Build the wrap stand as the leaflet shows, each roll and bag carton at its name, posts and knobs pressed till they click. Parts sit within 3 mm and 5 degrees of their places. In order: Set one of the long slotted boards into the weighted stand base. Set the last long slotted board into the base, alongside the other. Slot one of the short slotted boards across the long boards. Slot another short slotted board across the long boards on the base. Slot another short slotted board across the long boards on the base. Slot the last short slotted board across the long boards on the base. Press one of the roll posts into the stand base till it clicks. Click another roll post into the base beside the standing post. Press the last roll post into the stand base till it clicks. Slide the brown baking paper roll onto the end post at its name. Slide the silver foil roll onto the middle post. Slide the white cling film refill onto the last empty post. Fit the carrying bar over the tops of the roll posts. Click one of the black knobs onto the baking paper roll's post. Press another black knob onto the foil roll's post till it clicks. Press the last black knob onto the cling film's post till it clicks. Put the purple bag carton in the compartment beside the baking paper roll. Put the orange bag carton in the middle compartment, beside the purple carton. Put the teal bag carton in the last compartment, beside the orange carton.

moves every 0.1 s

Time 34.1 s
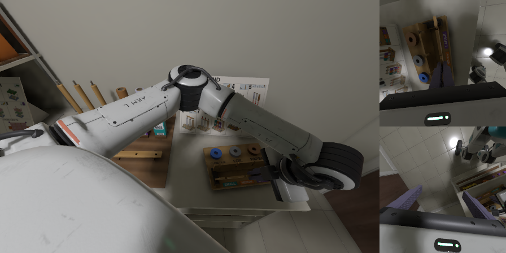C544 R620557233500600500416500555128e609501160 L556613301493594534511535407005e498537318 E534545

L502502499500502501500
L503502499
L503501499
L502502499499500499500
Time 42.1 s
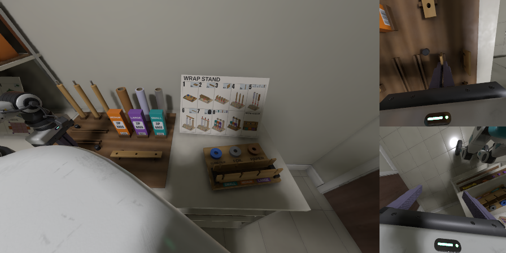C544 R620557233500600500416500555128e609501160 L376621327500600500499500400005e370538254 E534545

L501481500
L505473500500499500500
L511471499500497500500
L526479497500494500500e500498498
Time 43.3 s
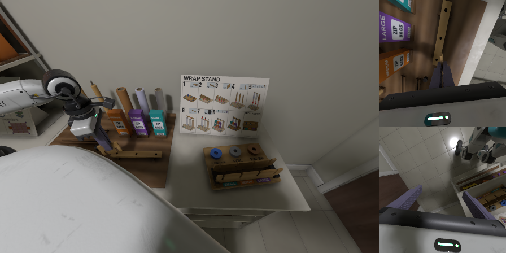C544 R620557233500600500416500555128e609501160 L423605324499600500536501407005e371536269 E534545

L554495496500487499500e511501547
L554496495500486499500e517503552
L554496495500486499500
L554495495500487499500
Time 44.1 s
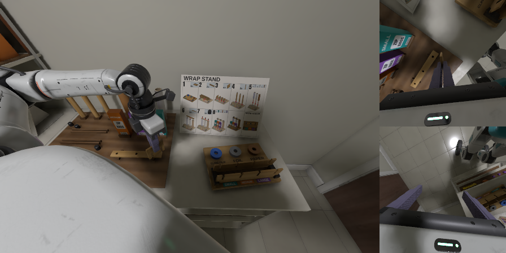C544 R620557233500600500416500555128e609501160 L470601320499600500570500429005e396537317 E534545

L554495495501487499500e555498539
L554495496501487499500e556496532
L554495496500487499500e557496526
L554496495500487499500e557496519
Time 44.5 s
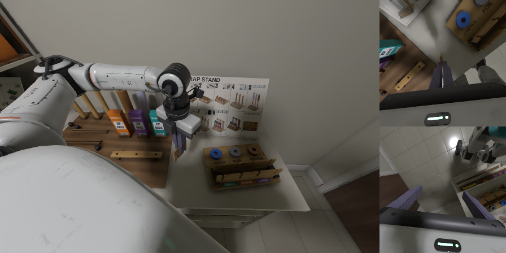C544 R620557233500600500416500555128e609501160 L494599318499600500583501444005e421537332 E534545

L554496495500487499500
L554495495500487499500
L554495495500487499500
L554495495501487499500
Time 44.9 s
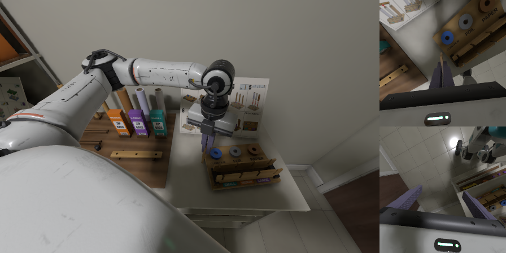C544 R620557233500600500416500555128e609501160 L515597317499600499591501459005e446535336 E534545

L554495495501487499500
L554495496500487499500
L554496496500488499500
L554496496501488499500
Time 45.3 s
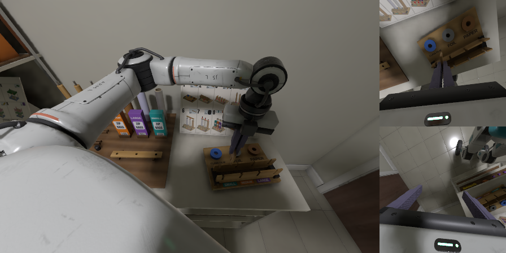C544 R620557233500600500416500555128e609501160 L542595314499600499598501480005e470534333 E534545

L554495496501487499500
L554495496500487499500
L554496496500487499500
L551496497501488499500
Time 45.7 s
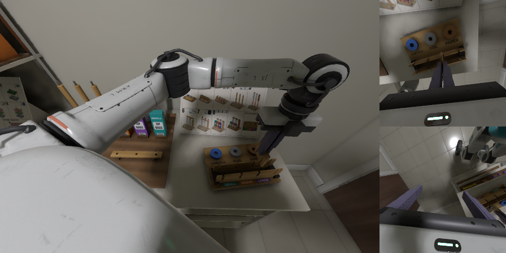C544 R620557233500600500416500555128e609501160 L565593312499600499600501500005e492532323 E534545

L546498498501489499500
L532506499501492499500
L518515500501496499500
L508519502
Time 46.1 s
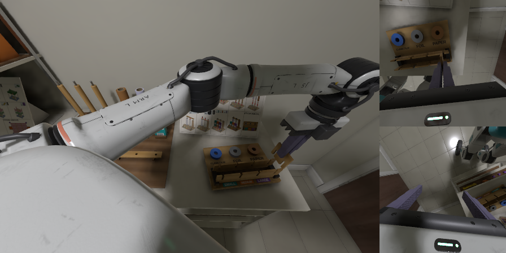C544 R620557233500600500416500555128e609501160 L580596311499600500599501512005e506533311 E534545

L503517501
L500510501
hold
hold
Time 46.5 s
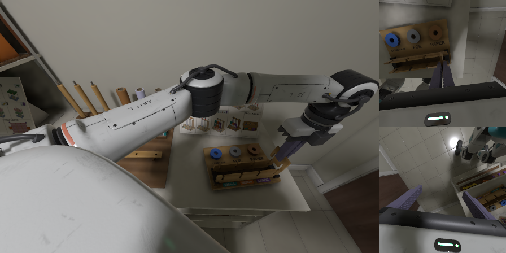C544 R620557233500600500416500555128e609501160 L581600312500600500599500512005e506535310 E534545

hold
L499503500
L499506499
L500508499500499500500
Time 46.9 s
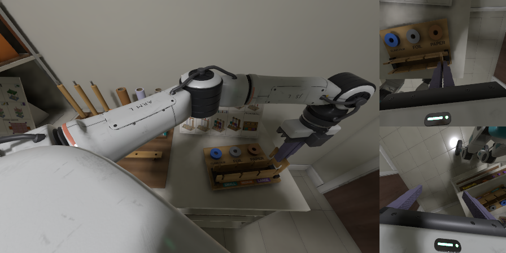C544 R620557233500600500416500555128e609501160 L580602311500600500599501512005e506536311 E534545

L500509500
L500512500
L500515500
L500517500
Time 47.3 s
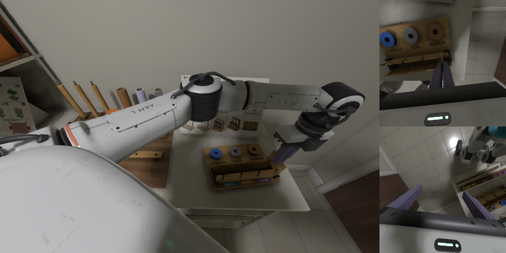C544 R620557233500600500416500555128e609501160 L580608311499600500599501513005e506539311 E534545

L500517500
L500517500
L500516500
L500516500
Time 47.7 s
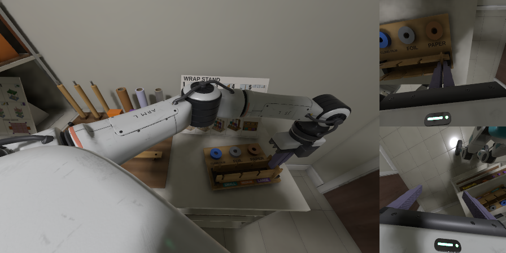C544 R620557233500600500416500555128e609501160 L580614311499600500599501513005e506542310 E534545

L501514500
L500508500
hold
hold
L500500500500500500517
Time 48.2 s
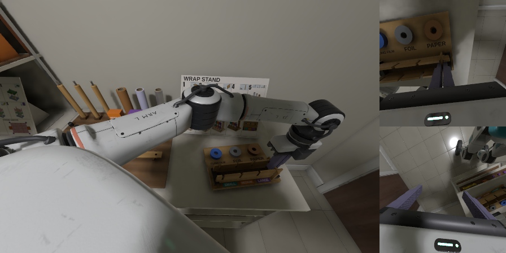C544 R620557233500600500416500555128e609501160 L580618311500600500599500513005e506544310 E534545

hold
hold
hold
hold
hold
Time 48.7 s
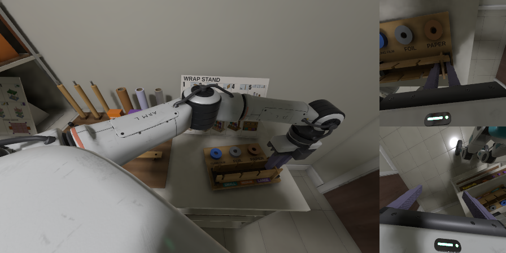C544 R620557233500600500416500555128e609501160 L580618311500600500599500513022e506544310 E534545

L500495500
L501486499
L497478501500499500500
L489474503500498500500
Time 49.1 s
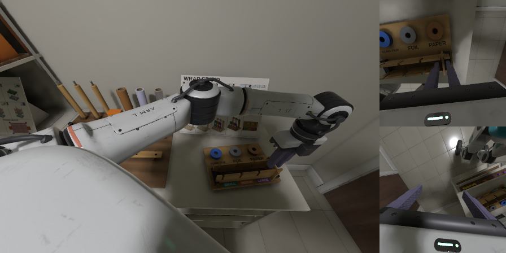C544 R620557233500600500416500555128e609501160 L579611312500600500599500514022e505541311 E534545

L476478508500495500504
L462487513500492501500
L453494515500491501500
L449497514499490500500
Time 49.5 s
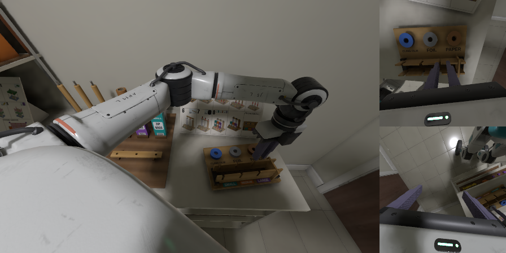C544 R620557233500600500416500555128e609501160 L563606317500600500597500525022e491538324 E534545

L447498511499489500500
L446499508499489501500
L446500504500489501500
L446501501500489501500
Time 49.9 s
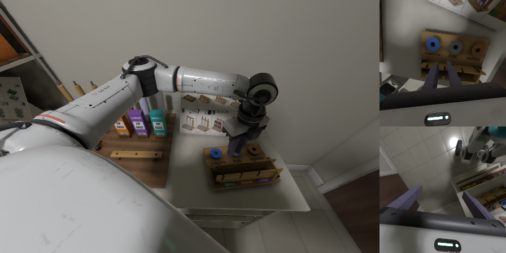C544 R620557233500600500416500555128e609501160 L539605319501600501591499541026e468538334 E534545

L445502500499489501500
L445502500499489501500
L446502500499489501500
L446502500499489502500e450497499
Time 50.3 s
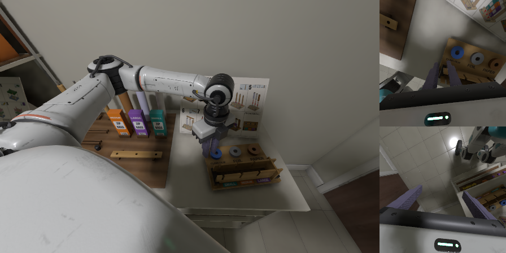C544 R620557233500600500416500555128e609501160 L516606319501600500583499555026e445538336 E534545

L446502500500489502500
L446502500500489501500
L446502500499490501500
L446502500499490501500
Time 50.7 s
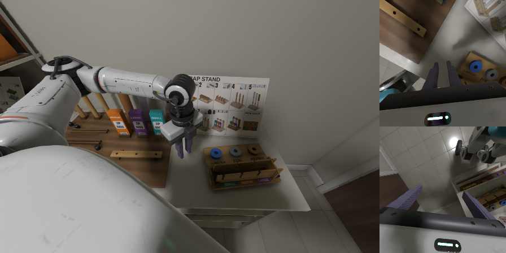C544 R620557233500600500416500555128e609501160 L492606319500600500573500568026e421537332 E534545

L446501500500489501500
L446501500500489501500
L446502500500489501500
L446502500499489501500
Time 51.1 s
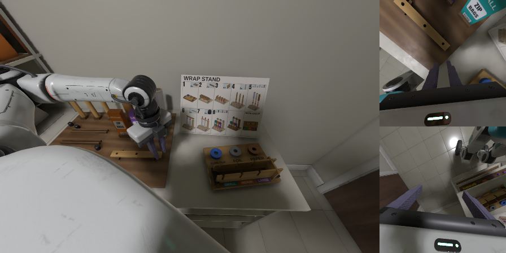C544 R620557233500600500416500555128e609501160 L468607318500600500561500579026e396538316 E534545

L447501500499489500500
L447501500500489500500
L446501499500489501500e465498441
L446501500500490501500e471500439
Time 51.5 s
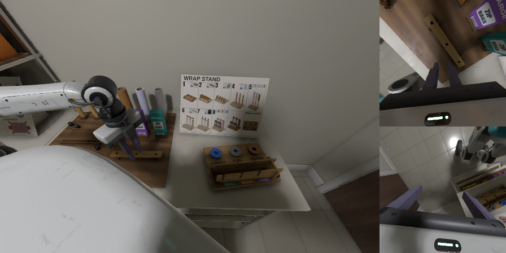C544 R620556233500600500416500555128e609501160 L445607318501600500547500588026e377536291 E534545

L446501500500490501500e479501440
L446501500500489501500e486500443
L446501500500489501500e492499447
L447501501500489501500e495499452
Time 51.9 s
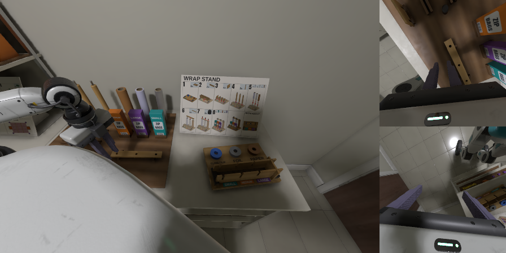C544 R620557233500600500416500555128e609501160 L421607318501600500532500595026e370537264 E534545

L447502499500489501500e499498457
L447502497500489501500e501498460
L447502494500489501500e503498463
L447503490500490501500e505499466
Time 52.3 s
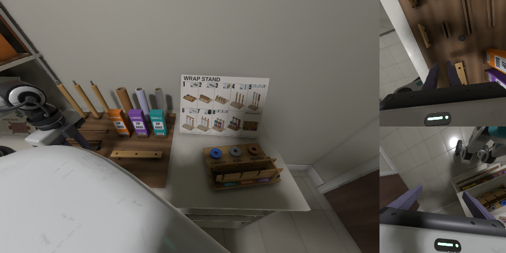C544 R620557233500600500416500555128e609501160 L398608315501600500516500599026e371536247 E534545

L449504487500490501500e506499469
L453505486500490501500e506500473
L461504487500492501500e505501480
L472503491500495501500
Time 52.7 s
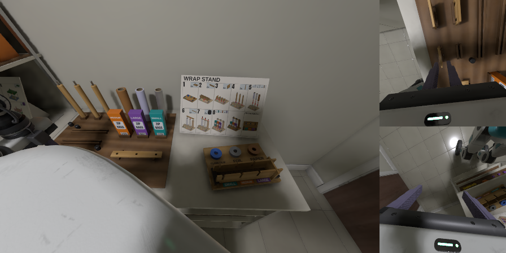C544 R620557233500600500416500555128e609501160 L379611309500600500503500600026e374537235 E534545

L484502495500497501500
hold
hold
L500499500
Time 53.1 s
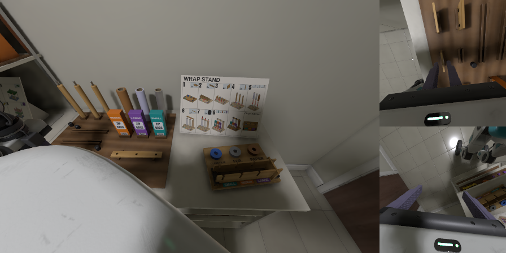C544 R620557233500600500416500555128e609501160 L376611308500600500501500600026e374537233 E534545

hold
L500503500
L501510500
L501515500
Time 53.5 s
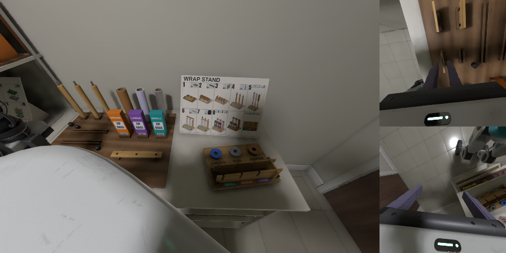C544 R620557233500600500416500555128e609501160 L376614308500600500501500600026e374537234 E534545

L500518501
L500518500
L500515500
L500510500500500500474
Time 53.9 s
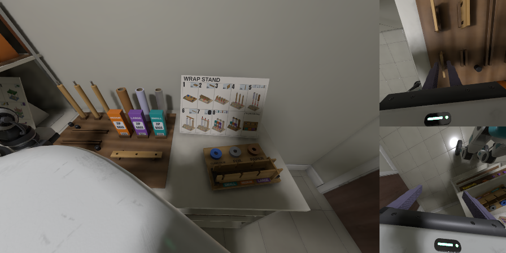C544 R620557233500600500416500555128e609501160 L376621308500600500501500600026e374538235 E534545

L499505500
Le499496500
L500500500
hold
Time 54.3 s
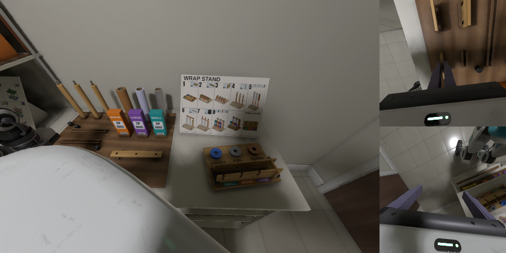C544 R620556233500600500416500555128e609501160 L376621308500600500501500600005e374537235 E534545

hold
hold
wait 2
L501490500
L502480500
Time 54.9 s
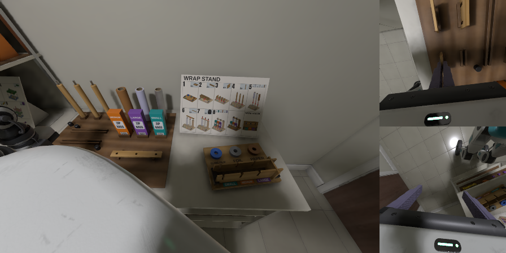C544 R620556233500600500416500555128e609501160 L376618308500600500501500600005e374536235 E534545

L505473502500501500500
L510471507500502500500
L522478516500505500500e496496516
L535488524500508500500e492502529
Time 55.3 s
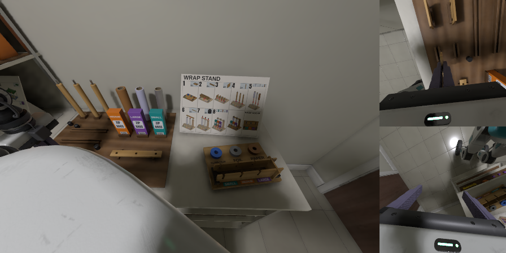C544 R620556233500600500416500555128e609500160 L384607313499600500507500600005e373531237 E534545

L543494528500510500500e492503539
L547495528500510499500e494499544
L550496522500511499500e496503541
L553495515500511499500e499502540
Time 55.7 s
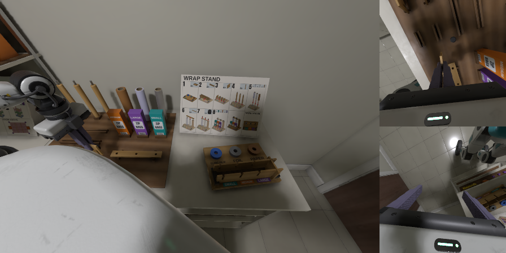C544 R620557233500600500416500555128e609501160 L404605324499600500523500597005e370534255 E534545

L554495509500512500500e500502539
L555495503500512500500
L554495501500512499500
L554496500500512499500
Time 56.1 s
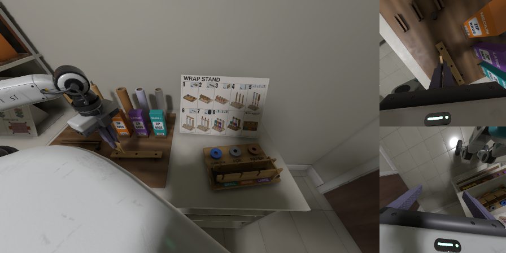C544 R620557233500600500416500555128e609501160 L428603326499600500540500592005e372534274 E534545

L555496500500512499500
L555495499500512499500
L555495499500512499500
L555495499500512500500
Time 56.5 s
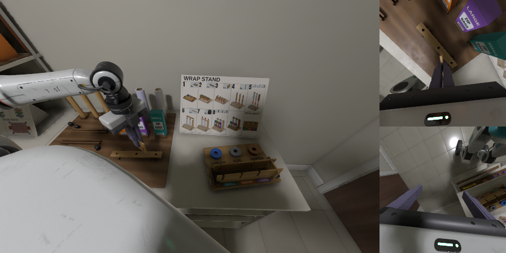C544 R620557233500600500416500555128e609501160 L453601326499600500556500583005e380536297 E534545

L555495499500512500500
L555496500500512499500
L555496500500512499500e547502544
L555495499500512499500e551499539
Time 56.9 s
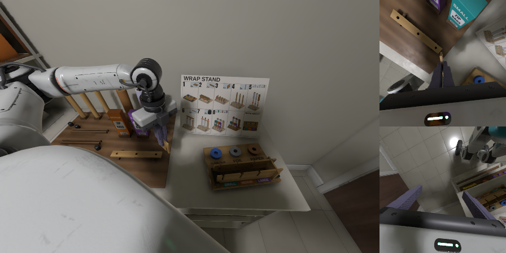C544 R620557233500600500416500555128e609501160 L474600326499600500569500573005e400538320 E534545

L555495499500512499500e553498533
L555495500500512499500
L555495500500512499500
L555495500501512499500
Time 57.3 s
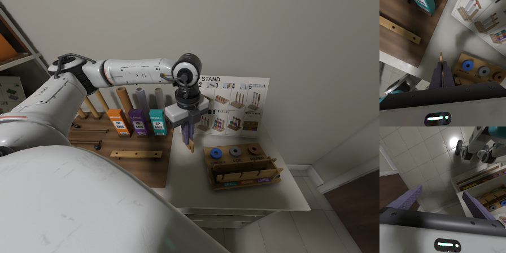C544 R620556233500600500416500555128e609501160 L501597326499600500582501557005e424537333 E534545

L555495500501513499500
L555495499500513499500
L555495499500512499500
L555495498501512499500
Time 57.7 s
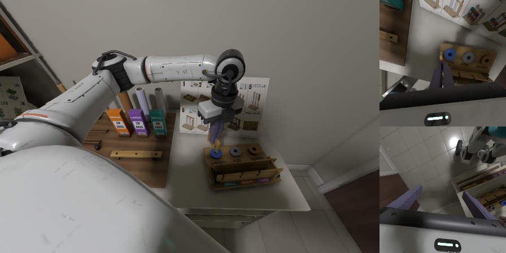C544 R620556233500600500416500555128e609501160 L525595326499600500591501541005e449536336 E534545

L554496493501512499500
L553496488500512499500
L550495481500511499500
L547495475501510499500
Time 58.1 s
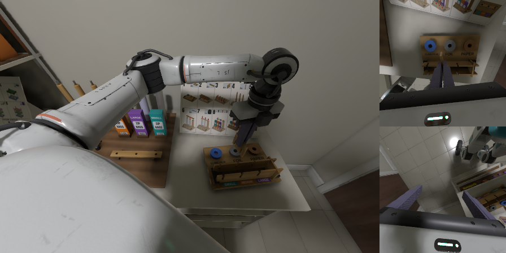C544 R620556233500600500416500555128e609501160 L548593319499600500597501524005e472535332 E534545

L544496472501510499500
L539499473500509499500
L527507481500506499500
L515515489500503499500
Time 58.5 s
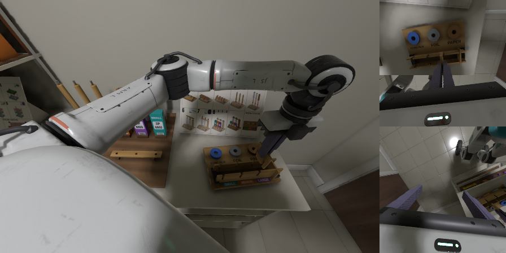C544 R620556233500600500416500555128e609501160 L563594310499600501599501513005e489534325 E534545

L506518496
L502517499
L500510500
L500503500
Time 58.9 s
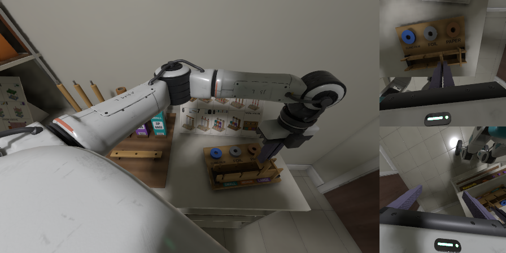C544 R620556233500600500416500555128e609501160 L564600309500600501599500513005e490537324 E534545

L500500500
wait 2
L500503500500501500500
L500506500
L499508500
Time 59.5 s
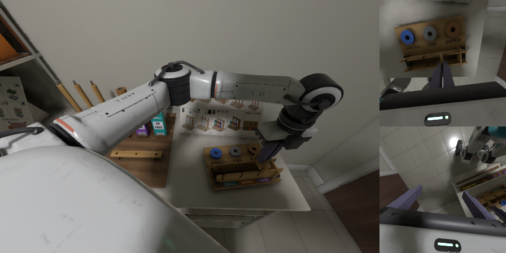C544 R620556233500600500416500555128e609501160 L564601309500600500599500512005e490538324 E534545

L499509500
L500513500
L500516500
L500516500
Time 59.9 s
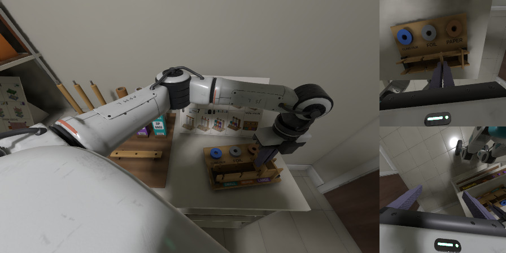C544 R620556233500600500416500555128e609501160 L563607309500600501599500512005e490541324 E534545

L500516500
L500517500
L500517500
L500515500
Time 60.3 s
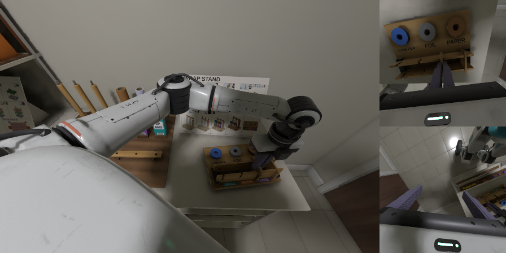C544 R620556233500600500416500555128e609501160 L563615309500600500599500512005e490544324 E534545

L500513500
L500508500
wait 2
L500501500500500500517
hold
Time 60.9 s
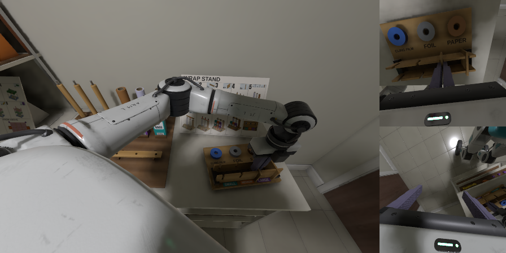C544 R620556233500600500416500555128e609501160 L564617309500600501599500512005e490546324 E534545

hold
hold
hold
hold
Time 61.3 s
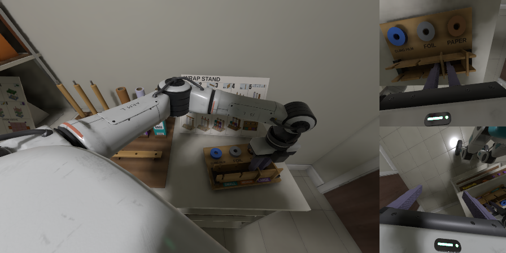C544 R620556233500600500416500555128e609501160 L563618309500600501599500512022e490546324 E534545

L500494500
L500485499
L496478500500501500500
L488475501500503500500
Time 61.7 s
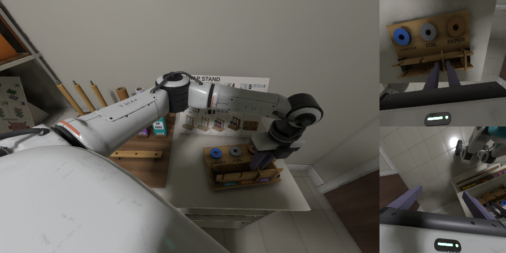C544 R620556233500600500416500555128e609501160 L562611309500600501599500511022e489543324 E534545

L475479503500506500504
L460488504500509500500
L450496505500511501500
L446498505500511501500
